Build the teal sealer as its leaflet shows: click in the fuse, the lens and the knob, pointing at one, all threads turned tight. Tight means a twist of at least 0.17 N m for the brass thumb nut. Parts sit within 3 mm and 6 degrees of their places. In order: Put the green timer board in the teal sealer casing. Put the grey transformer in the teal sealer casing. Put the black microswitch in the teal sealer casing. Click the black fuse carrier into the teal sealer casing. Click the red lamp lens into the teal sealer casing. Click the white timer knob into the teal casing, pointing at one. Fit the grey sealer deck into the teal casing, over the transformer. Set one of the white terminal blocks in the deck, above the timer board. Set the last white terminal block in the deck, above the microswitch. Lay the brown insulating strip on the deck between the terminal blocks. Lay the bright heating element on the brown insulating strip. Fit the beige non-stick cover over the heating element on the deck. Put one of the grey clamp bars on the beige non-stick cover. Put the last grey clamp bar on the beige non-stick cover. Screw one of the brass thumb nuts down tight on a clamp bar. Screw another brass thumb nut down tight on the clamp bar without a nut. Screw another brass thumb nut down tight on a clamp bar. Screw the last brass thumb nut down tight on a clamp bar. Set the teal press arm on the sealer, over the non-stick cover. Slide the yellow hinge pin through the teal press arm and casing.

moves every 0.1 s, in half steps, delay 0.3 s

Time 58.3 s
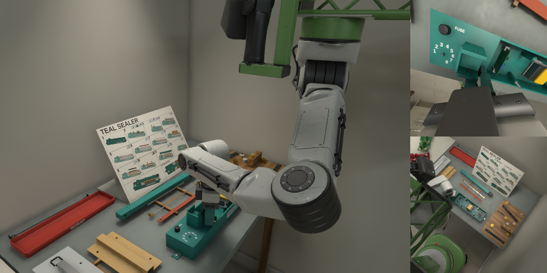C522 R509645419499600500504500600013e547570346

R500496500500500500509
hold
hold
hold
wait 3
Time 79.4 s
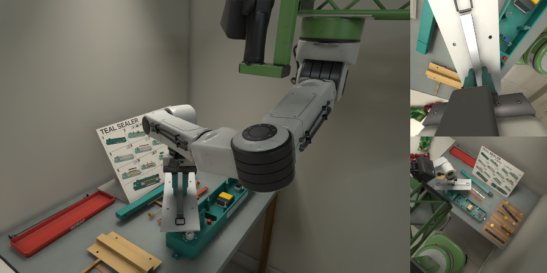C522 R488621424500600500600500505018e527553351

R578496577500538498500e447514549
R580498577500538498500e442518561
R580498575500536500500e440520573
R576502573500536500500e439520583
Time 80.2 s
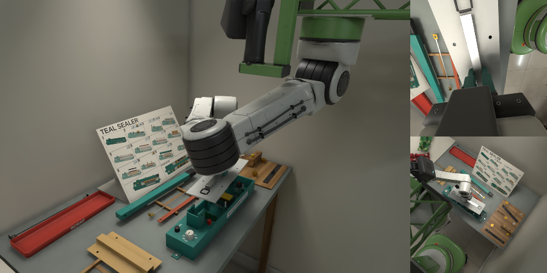C522 R521622456500600500588500453018e506559373

R502540500
R500524498
R500510498
hold
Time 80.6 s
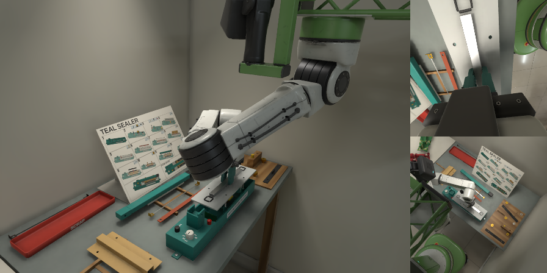C522 R526635461501600500584500446018e504568381

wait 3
R500500502
R500506502
R500508500
R500506498
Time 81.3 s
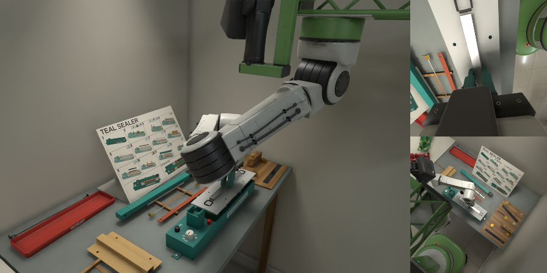C522 R526637460500600500584500446018e505569381

R500506500
R500506500
hold
hold
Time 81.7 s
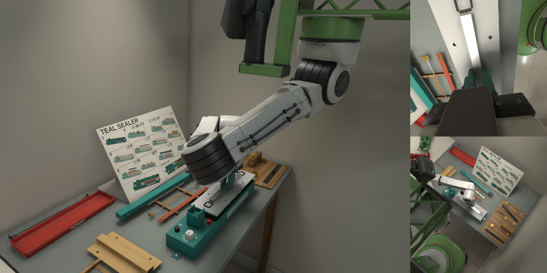C522 R526639461500600500584500446018e505570381

hold
R502506500
R502514500
R500516500
R500514500
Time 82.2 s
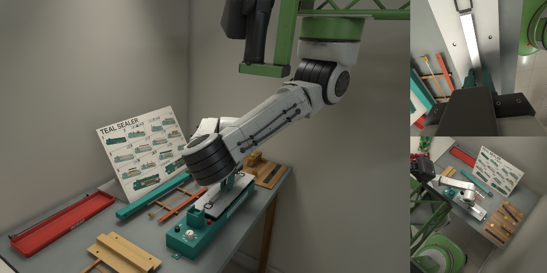C522 R526640461501600500584500446018e506571381

R500508500
hold
hold
R500502500500500500510
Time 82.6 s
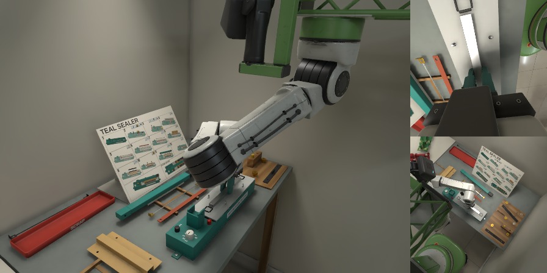C522 R526644461501600500584500446018e506572381

R500502500500500500508
hold
hold
hold
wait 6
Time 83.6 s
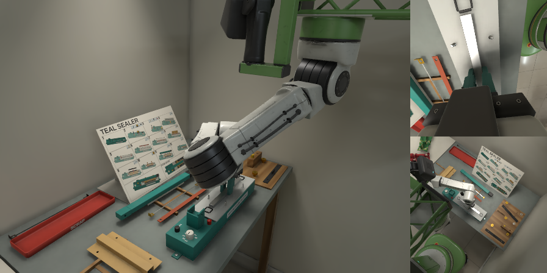C522 R526644461500600500584500446023e507572381

hold
R500486500
R500470500500500500503
R502446506
R503432518502500500500
R503446552502498500500
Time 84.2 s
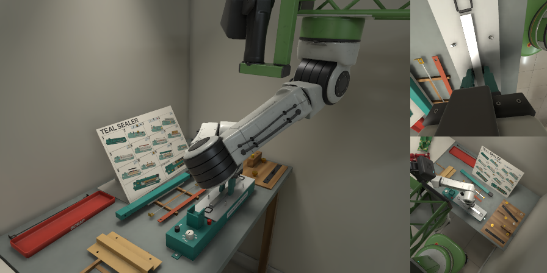C522 R526644461500600500584500446026e506572381

R505474586502498498500
R508494609502498498500
R508498611502496498500
R506500611504496498500
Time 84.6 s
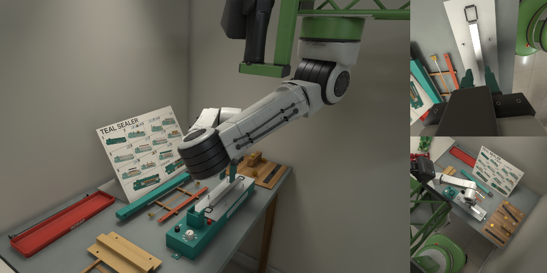C522 R526632466500600501585500447029e502569386

R506500611504496498500
R508500611
R506498611504496500500
R506498611e502498600
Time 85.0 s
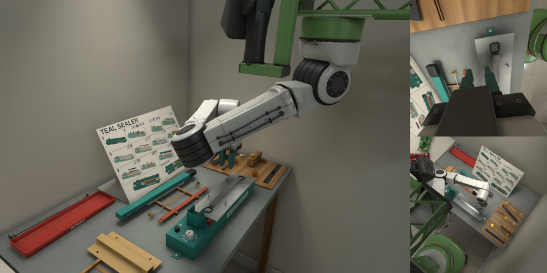C522 R527631489502600503586500449029e496575410

R506500611504496498500e506494599
R506500611504496498500e512494597
R506500611506496498500e517492593
R506498611
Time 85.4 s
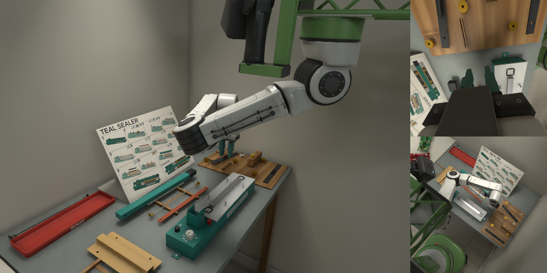C522 R528631512503600504587500451029e496576433

R504498610504496500500
R503498612504496500500
R504498610506496500500
R504498610506496500500
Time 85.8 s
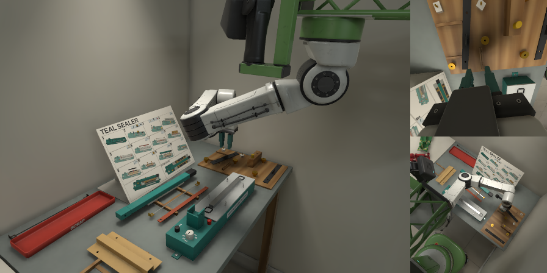C522 R530631536504600506588499453029e499574454

R504500610
R504510606504498500500e557474587
R503522592506498500500e556480573
R499540558
